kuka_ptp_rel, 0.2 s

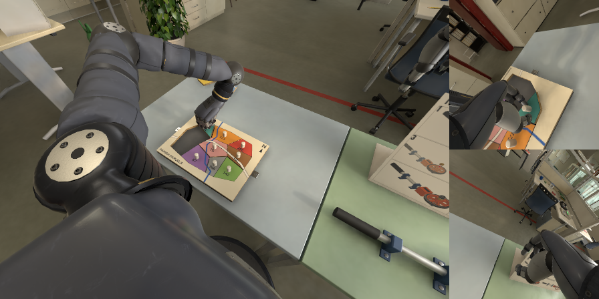R joints 105 12 -81 79 -112 90 -115, 611 13 331, 0 0 -100, 100 0 0, 12, tips 15 28 124, 16 66 126, 6 43 74, -10 40 66, -21 39 60. L joints 95 66 -117 96 97 -101 -168, 391 439 38, 4 -1 -100, 96 -29 5, 8, tips 14 -30 124, 16 -63 125, 7 -44 66, -10 -42 59, -21 -40 54. Torso joints 556. Base. Head 45 55. Camera 101 51 556, 40 41 -82, 71 -70 0

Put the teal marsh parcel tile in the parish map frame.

R: PTP_REL {A1 -0.02, A2 -0.02, A3 -0.01, A4 -0.05, A5 -0.01, A6 -0.02, A7 -0.02}
R: GRIP(12.0)
L: PTP_REL {A1 -0.02, A2 -0.66, A3 -0.24, A4 0.07, A5 -0.45, A6 -0.63, A7 1.18}
L: GRIP(10.2)
L: SET_middle({middle_x 0.0, middle_y 0.0, middle_z 1.1})
L: SET_little({little_x -0.2, little_y 0.0, little_z 1.0})
